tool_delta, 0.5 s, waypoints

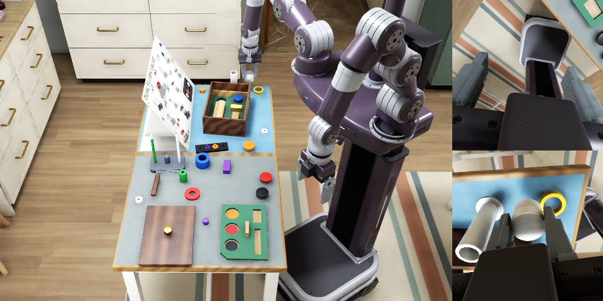R 95 1285 1767, 1 100 0, 99 -1 12, 39. L 245 1073 930, 0 100 0, -54 0 84, 94. Base. Camera 2190, 0 70 71, 100 0 0

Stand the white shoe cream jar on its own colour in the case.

R463471395500499509494 L500500500500500500500 B500500500
